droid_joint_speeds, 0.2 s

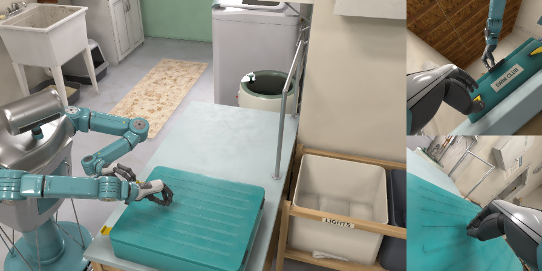R joints 153 23 -140 77 -11 18 140, 753 -98 932, 29 26 -92, 69 62 39, 0, tips 15 42 124, 22 51 126, 4 53 125. L joints 98 25 -105 139 -33 -105 91, 545 24 856, 86 -18 -47, -46 9 -88, 34, tips 15 -23 124, 21 -71 125, 4 -72 125. Torso joints 69. Base. Camera 1222 -974 1893, -28 77 -57, 95 31 -4

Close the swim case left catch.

[0.04, -0.12, -0.11, 0.01, 0.02, -0.07, 0.11, 1.00, 0.000, 0.000, 0.000, 0.000, 0.000, 0.000, 0.000, 0.000, 0.000, -0.15, 0.25, 0.02, 0.08, -0.16, 0.18, -0.02, 0.65, 0.000, 0.000, 0.000, 0.000, 0.000, 0.000, 0.000, 0.000, 0.000, 0.002, 0.000, 0.000, 0.00]
